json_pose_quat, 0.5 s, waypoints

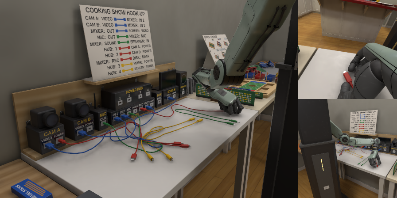R -217 -503 -1, -42 -12 -90, -31 95 2, 19, tips 22 30 129, 23 83 131, 8 53 90, -14 48 79. Base. Camera 624 500 426, -33 -90 -27, -94 35 -1
{"arm": {"position": [-0.217, -0.503, -0.001], "rotation": [0.221, 0.153, -0.963, 0.027], "gripper": 0.019, "thumb": [0.022, 0.030, 0.129], "index": [0.023, 0.083, 0.131], "middle": [0.008, 0.053, 0.090], "ring": [-0.014, 0.048, 0.079]}, "base": [0.000, 0.000, 0.000]}

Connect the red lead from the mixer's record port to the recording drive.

{"arm": {"gripper": 0.010, "thumb": [0.023, 0.035, 0.129], "index": [0.024, 0.074, 0.131]}}
